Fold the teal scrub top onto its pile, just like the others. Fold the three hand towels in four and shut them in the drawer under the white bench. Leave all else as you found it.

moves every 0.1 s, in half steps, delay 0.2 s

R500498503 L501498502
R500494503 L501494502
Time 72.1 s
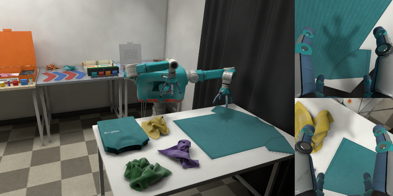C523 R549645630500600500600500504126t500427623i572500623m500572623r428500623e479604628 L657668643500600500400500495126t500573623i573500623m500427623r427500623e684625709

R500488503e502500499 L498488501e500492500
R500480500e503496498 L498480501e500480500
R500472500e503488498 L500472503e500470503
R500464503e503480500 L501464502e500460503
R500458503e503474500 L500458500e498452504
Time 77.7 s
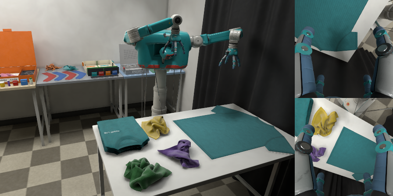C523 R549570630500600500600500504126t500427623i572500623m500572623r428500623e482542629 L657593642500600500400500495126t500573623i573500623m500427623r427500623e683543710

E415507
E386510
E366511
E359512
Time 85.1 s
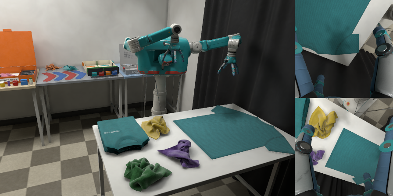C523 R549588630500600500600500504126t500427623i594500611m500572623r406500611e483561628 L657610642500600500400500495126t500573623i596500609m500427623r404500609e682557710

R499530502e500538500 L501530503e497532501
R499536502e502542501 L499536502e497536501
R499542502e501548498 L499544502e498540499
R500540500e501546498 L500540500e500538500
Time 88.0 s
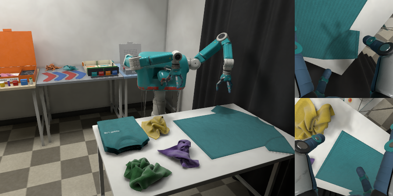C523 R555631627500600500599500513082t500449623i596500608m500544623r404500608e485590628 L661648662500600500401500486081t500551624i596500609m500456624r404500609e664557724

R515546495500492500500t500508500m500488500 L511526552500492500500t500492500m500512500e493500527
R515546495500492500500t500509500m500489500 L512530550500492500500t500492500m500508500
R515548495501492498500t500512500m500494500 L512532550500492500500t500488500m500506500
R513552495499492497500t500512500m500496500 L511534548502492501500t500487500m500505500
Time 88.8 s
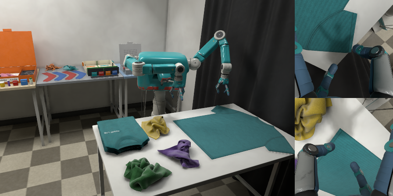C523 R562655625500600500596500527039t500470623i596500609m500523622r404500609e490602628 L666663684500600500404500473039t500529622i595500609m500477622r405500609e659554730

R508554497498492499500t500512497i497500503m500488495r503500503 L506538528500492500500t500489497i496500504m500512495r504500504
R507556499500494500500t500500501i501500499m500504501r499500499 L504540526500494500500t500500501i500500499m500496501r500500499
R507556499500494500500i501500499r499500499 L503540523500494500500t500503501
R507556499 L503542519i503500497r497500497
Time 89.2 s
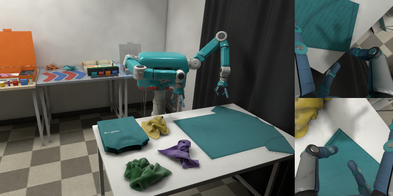C523 R564668624500600500595500532028t500477622i594500610m500519621r406500610e492610629 L667672690500600500405500468028t500523622i593500611m500481621r407500611e662556726

R506556500500496500500 L506544518500496500500
R504558500500496500500 L504546517500496500500
R504556500 L501544513500496500500
R503550499498498499500 L500540511500496500500
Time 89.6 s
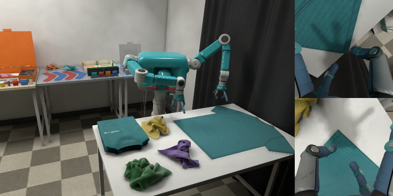C523 R565681624500600500594500535040t500473624i596500609m500526623r404500609e494617631 L668683693499600500406499466039t500526623i596500608m500474623r404500608e668561722

R502542501498496499500 L501536507
R502532501 L502526505500498500500
R502522501 L501518503
R499510502 L499508502
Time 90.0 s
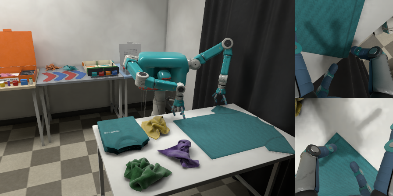C523 R566690623500600500593500537040t500473624i596500609m500526623r404500609e495623632 L668690694499600500407499464039t500526623i596500608m500474623r404500609e673568720

R499502502
hold
hold
hold
hold
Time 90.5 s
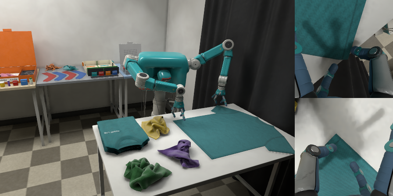C523 R566691624500600500593500536040t500473624i596500609m500526623r404500609e495624632 L668691695499600500407499464039t500526623i596500609m500474623r404500609e674569720

R499496502
R499494502 L501496503
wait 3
R500500500 L502500501
R499504502 L504502500
R499510502 L506508500
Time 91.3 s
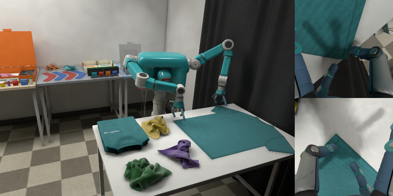C523 R566690624500600500593500536040t500473624i596500609m500526623r404500609e495623632 L668691695499600500407499464039t500526623i596500609m500474623r404500609e674569720

R497512501 L506512500
R498514499 L506516502
R498516499 L506518502
R500520500 L504520502
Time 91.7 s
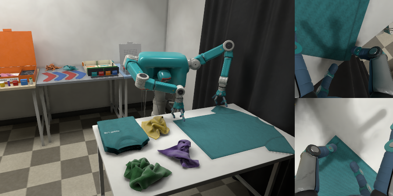C523 R565694624500600500593500536040t500473624i596500609m500526623r404500609e495625633 L670694695499600500407499464039t500526623i596500609m500474623r404500609e675572719

R500520500 L502518501
R499518502 L502518501
R499514502 L502514501
R500510500 L500510500
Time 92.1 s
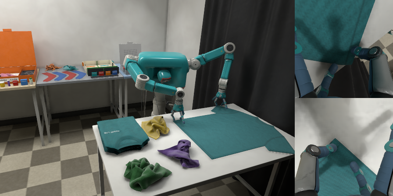C523 R565698623500600500593500536040t500473624i596500609m500526623r404500609e496628634 L670698695499600500407499464039t500526623i596500609m500474623r404500609e678576718

R500506500 L500506500
R499504502
R501504503 L500504500
hold
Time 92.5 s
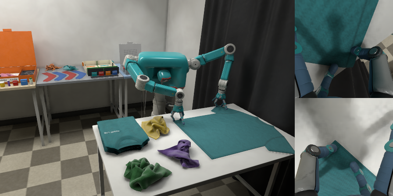C523 R565699623500600499593500536040t500474623i596500609m500526623r404500609e496628634 L670699695500600500407500464039t500526623i596500609m500474623r404500609e678578718

L500504500500500500500t500500501m500499501
hold
hold
Lt500498501m500502501
Rt500506498i499500501m500491497r501500501 Lt500494498i499500501m500509497r501500501
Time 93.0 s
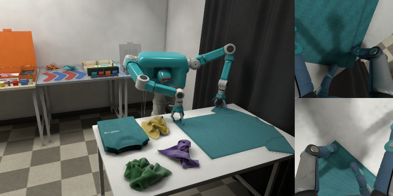C523 R565699623500600499593500536040t500473623i596500609m500526623r404500609e496628634 L670699695500600500407500464039t500526623i596500609m500474623r404500609e678578718

Rt500513495i495500504m500483493r505500504 L500504500t500487495i497500503m500518493r503500503
Rt500516493m500477490 Lt500485493i495500504m500521490r505500504
Ri495500504m500484493r505500504 Lt500492497i495500504m500511496r505500504
Rt500504500i495500504m500495499r505500504 Lt500499501i495500504m500501501r505500504
Rt500498503i495500504m500504504r505500504 Lt500504503i495500504m500494504r505500504
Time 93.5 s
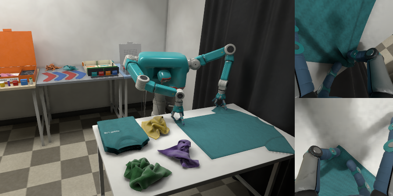C523 R565700624500600500593500536005t500488617i592500612m500507615r408500612e496629634 L670700695500600500407500464006t500512618i592500612m500492615r408500612e679578718

Rt500496504i497500502m500506505r503500502 Lt500504503i497500502m500494504r503500502
R500496500t500494503i502500498m500509505r498500498 Lt500505503i501500499m500493504r499500499
Rt500493503i507500494m500511505r493500494 L499496502t500507503i507500495m500491504r493500495
Rt500493502i509500493m500511504r491500493 Lt500508503i508500494m500491503r492500494
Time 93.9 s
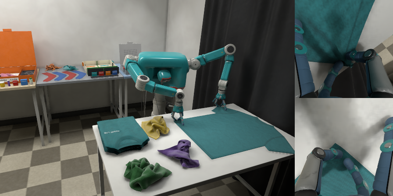C523 R565700624500600500593500536010t500487620i587500615m500510619r413500615e496629634 L670700695500600500407500464013t500514620i588500615m500487619r412500615e679578718

Rt500494502i506500495r494500495 Lt500507503i506500495m500492503r494500495
Rt500494501m500507502 Lt500506502m500493502
Rt500493502i501500499m500507502r499500499 Lt500506502m500493502
Rm500507502 Li502500498r498500498
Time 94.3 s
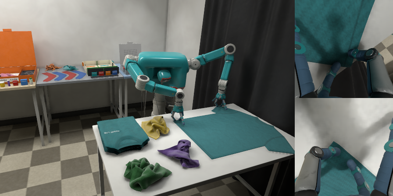C523 R565700623500600500593500536024t500481622i595500609m500518622r405500609e496629634 L670699695500600500407500464026t500520622i595500609m500481622r405500609e678578718

Rt500500501m500499500 Lt500499500i502500498m500502500r498500498
Rt500508498i497500502m500489496r503500502 Lt500491497i501500499m500511496r499500499
Rt500514494i495500504m500479490r505500504 Lt500485493i498500502m500520490r502500501
Rt500516492i495500504m500477487r505500504 L502502501t500484492i496500503m500522488r504500503
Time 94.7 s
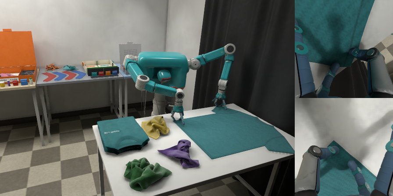C523 R565699623500600500593500536024t500480622i596500609m500518622r404500609e496629634 L670699695500600500407500464025t500520622i593500611m500481622r407500611e678578718

Rt500509496i495500504m500487494r505500504 Lt500491496i495500504m500513494r505500504
Rt500489506i503500498m500516508r497500498 Lt500500501i495500504m500501501r504500503
Rt500490506m500517509 Lt500501502i494500504m500498503
Ri505500496r495500496 Lt500501502i496500502m500497503
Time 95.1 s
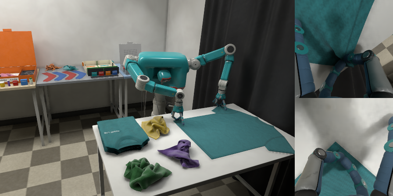C523 R565700623500600500593500536000t500490619i591500612m500503616r409500612e496629634 L670700695500600500407500464000t500509618i589500615m500495616r413500616e678578718

Rt500500502m500505503 Lt500500502i498500501m500498503
Rt500500501m500501502 Lt500500502i498500501m500498503
Rt500501502m500499502 Li498500501m500498502r499500499
Rt500504500m500498499 Lt500501501i501500499m500497502r496500497
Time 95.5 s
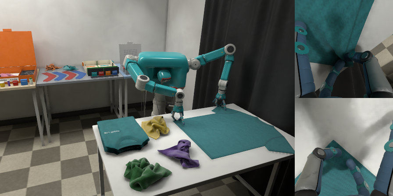C523 R565699624500600500593500536015t500486622i596500609m500515622r404500609e496629634 L670700695500600500407500464003t500509620i584500618m500492620r414500617e678578718

Rt500510496i496500503m500490494r504500503 Lt500504502i508500494m500496502r492500494
Rt500515492i495500504m500482489r505500504 Lt500505503i511500492m500495503r491500492
Rt500513493i495500504m500483490r505500504 Lt500502503i511500492m500498503r493500494
Rt500513492i495500504m500482488r505500504 Lt500497499i506500496m500504498r497500497
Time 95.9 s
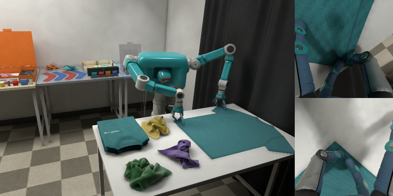C523 R565700623500600500593500536000t500496618i593500611m500506617r407500611e496629634 L670699695500600500407500464007t500510621i591500613m500490621r407500612e678578718

Ri495500504m500484489r505500504 Lt500490495i498500502m500514492r500500499
Rt500494504i505500496m500508505r495500496 Lt500488493i495500504m500517489r503500502
Rt500501500i504500497m500498501r496500497 Lt500493496i494500505m500511494r504500503
Rt500495503i507500495m500506505r493500495 Lt500492496i495500504m500513493r503500503
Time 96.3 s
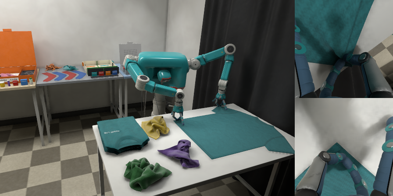C523 R565700623500600500593500536000t500496620i590500614m500505618r410500614e496629634 L670700695500600500407500464000t500506620i592500612m500493620r410500614e678578718

Rm500502504 Lt500487491i495500504m500520486
Rt500502500i501500499m500499500r499500499 Lr501500500
Rt500507497i497500502m500491495r503500502 Lt500487492i497500502m500519487r502500501
Rt500513493i495500504m500484489r505500504 Lt500485490m500522484r504500502
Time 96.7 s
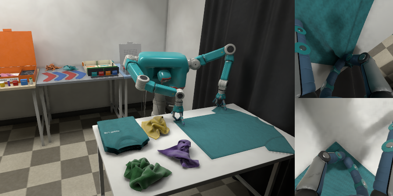C523 R565700624500600500593500536000t500494621i595500610m500508622r405500610e496629634 L670700695500600500407500464000t500506621i587500616m500494620r414500617e678578718

Rt500517488i495500504m500477482r505500504 Lt500482488m500525480r506500503
Rt500518486i496500503m500475479r504500503 Lt500482487i499500501m500526479
Ri497500502r503500502 Li498500501r505500503
Lr505500503
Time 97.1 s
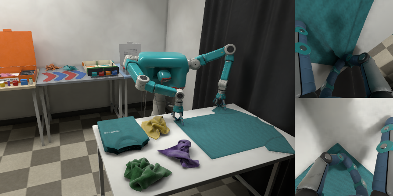C523 R565700623500600500593500536000t500498620i587500616m500505620r413500616e496629634 L670700695500600500407500464000t500506621i585500617m500494620r419500619e678578718

hold
R499496502i501500499r499500499 Li498500501r502500501
R499490502 L500492500i497500502
R500484500i502500499r498500499 L500484500
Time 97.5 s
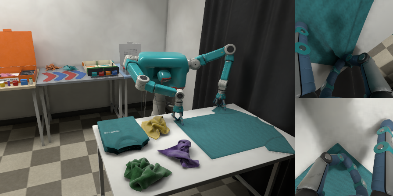C523 R565700624500600500593500536000t500498620i583500619m500505620r417500619e496629634 L670700695500600500407500464000t500506621i583500619m500494620r424500622e678578718

R500482500 L500482500m500526478
R500480500 L499480502i499500500
R499480502t500499503i514500489m500501503r486500489 L499480502i501500499
R499482502 L502482501i501500499
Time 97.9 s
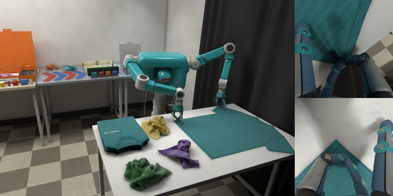C523 R565696623500600500593500536000t500498620i584500618m500505620r416500618e496627633 L670696695500600500407500464000t500506621i580500620m500494620r424500622e677575718

R500488500m500500503 L500488500i498500501
R500494500m500496500
Rt500505497i503500497m500492496r497500497 L499498502
Rt500515491i500500499m500479486r500500499
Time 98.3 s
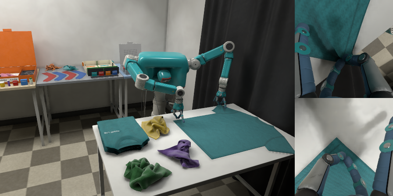C523 R565694623500600500593500536000t500496624i594500611m500507624r406500611e495626633 L670694695500600500407500464000t500506621i579500620m500494620r424500622e676573719

Rt500517489i495500504m500477483r505500504
Rt500510495i492500506m500487492r508500506 Li499500500
Rt500504496i495500504m500491494r505500504
R502498501t500488500i502500498m500508499r498500498 Li499500500
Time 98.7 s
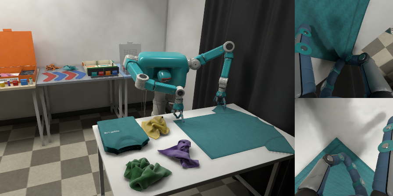C523 R565694624500600500593500536000t500498623i588500615m500506623r412500615e495626633 L670694695500600500407500464000t500506621i578500621m500494620r424500622e676573719

Rt500470502i507500495m500526501r493500495 Li498500501
R504498502t500468501m500527501
R504500502t500478500m500527501
Rt500488498
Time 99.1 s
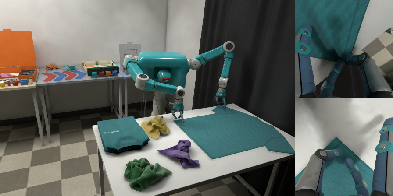C523 R566694623500600500593500536043t500470624i590500614m500526623r410500614e496626633 L670694695500600500407500464000t500506621i576500622m500494620r424500622e676573719

R502500501t500495499i503500497m500508500r497500497
R504498502i503500497r497500497
Ri503500497r497500497
R502498501t500501500i506500495r494500495
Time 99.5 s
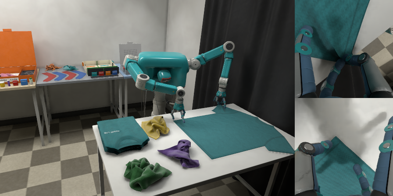C523 R566695624500600500593500536061t500462623i592500613m500537623r408500613e496626634 L670694695500600500407500464000t500506621i575500622m500494620r424500622e676573719

R502500501
R504500502
Ri502500498r498500498
R502498501
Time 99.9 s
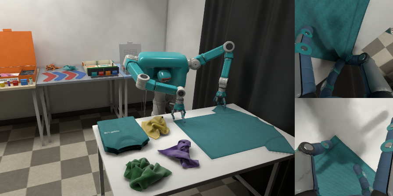C523 R567695624500600500593500536061t500463623i596500608m500537623r404500608e497626634 L670694695500600500407500464000t500506621i575500622m500494620r424500622e676573719

R502498501
R504500502
hold
R502500501
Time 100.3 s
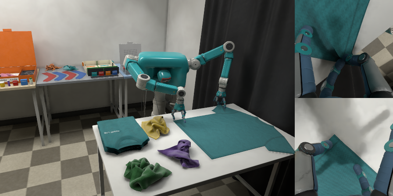C523 R567695624500600500593500537060t500463623i596500608m500537623r404500608e498627634 L670694695500600500407500464000t500506621i575500622m500494620r424500622e676573719

hold
R502498501
R504500502
hold
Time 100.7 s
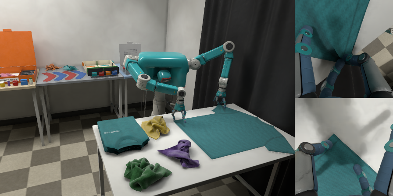C523 R568696624500600500593500536060t500463623i596500608m500537623r404500608e498627634 L670694695500600500407500464000t500506621i575500622m500494620r424500622e676573719

R502502501
R500504500
R502508501
R502508501
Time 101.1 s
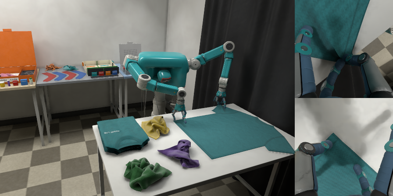C523 R568697623500600500593500536060t500463623i596500608m500537623r404500608e499627635 L670694695500600500407500464000t500506621i575500622m500494620r424500622e676573719

R502508501
R502508501
R502506501
R502504501
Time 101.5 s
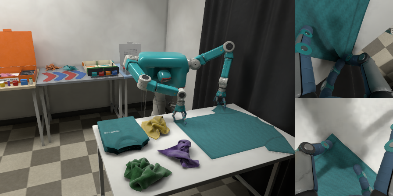C523 R569699623500600500593500536060t500463623i596500608m500537623r404500608e500629636 L670694695500600500407500464000t500506621i575500622m500494620r424500622e676573719

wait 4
Rt500503500m500496500
Rt500509498i497500503m500487497r503500503
Rt500515496i495500504m500478493r505500504
Rt500514496i495500504m500479493r505500504
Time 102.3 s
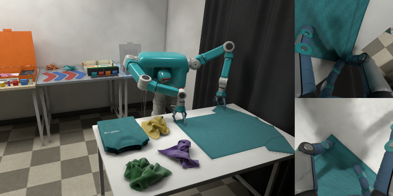C523 R569699623500600500593500537058t500464623i596500608m500535623r404500608e500629636 L670694695500600500407500464000t500506621i575500622m500494620r424500622e676573719

Rt500508499i495500504m500490498r505500504
Rt500502501i495500504m500499502r505500504
Rt500499502i496500503m500504503r504500503
Rt500495502i501500499m500508503r499500499
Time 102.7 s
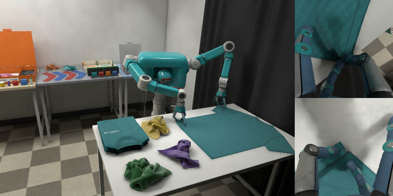C523 R569700623500600500593500536024t500478620i591500613m500516618r409500613e500629636 L670694695500600500407500464000t500506621i575500622m500494620r424500622e676573719

Rt500491502i506500495m500513503r494500495
Rt500490502i508500493m500514503r492500493
Rt500490502i506500495r494500495
Rt500492502m500508502
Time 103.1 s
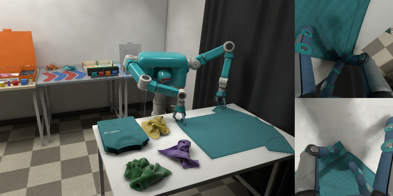C523 R569699623500600500593500536041t500472622i593500611m500527622r407500611e500629636 L670694695500600500407500464000t500506621i575500622m500494620r424500622e676573719

Rt500493502m500507502
Rt500493502m500507502
Rt500499500m500499500
Rt500505499i497500502m500493498r503500502
Rt500508498i495500504m500488497r505500504
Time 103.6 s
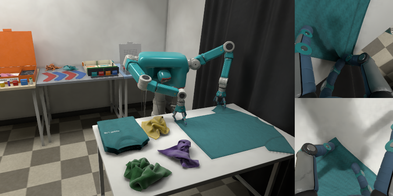C523 R569699624500600500593500536049t500468623i596500608m500531623r404500608e500629636 L670694695500600500407500464000t500506621i575500622m500494620r424500622e676573719

Ri495500504r505500504
Rt500510497i495500504m500486495r505500504
Ri495500504m500490497r505500504
Rt500506499i495500504r505500504
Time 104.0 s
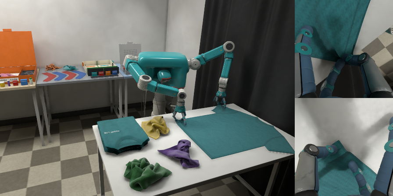C523 R569700623500600500593500536029t500477620i591500612m500519620r409500612e500629636 L670694695500600500407500464000t500506621i575500622m500494620r424500622e676573719

Rt500493504i506500495m500512505r494500495
Rt500494504i508500494m500512505r492500494
Rt500494504
Rt500498501m500500501
